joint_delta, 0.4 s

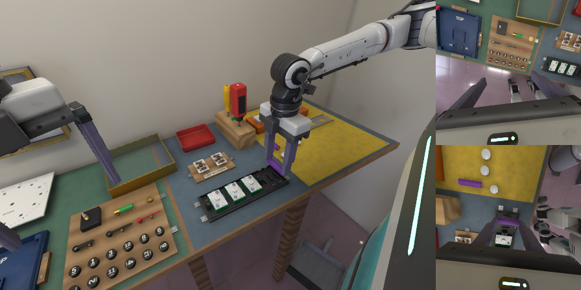R joints 83 67 -97 126 -100 81 -9, 354 -273 68, 0 0 -100, -93 37 0, 63. L joints 108 34 -96 93 -75 93 -122, 478 156 243, 0 0 -100, 0 -100 0, 128. Torso joints 392. Base. Camera 179 126 474, 56 -55 -62, -74 -66 -9

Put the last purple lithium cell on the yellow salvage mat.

R476662494553481474394484 L500500500500500500500500
